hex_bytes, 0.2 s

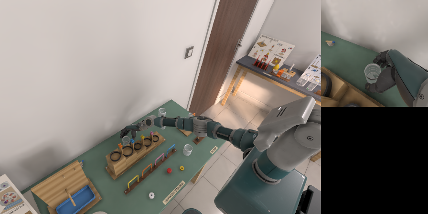R -149 954 658, -33 82 -47, -81 1 58, 65, tips 15 8 124, 21 89 126, 4 88 125, -12 87 122, -27 88 109. Base. Camera 1005, 6 69 72, 100 -8 0

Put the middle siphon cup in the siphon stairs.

7FE80081280080080054A8007CC800800800800800800800800800800800800800800800800
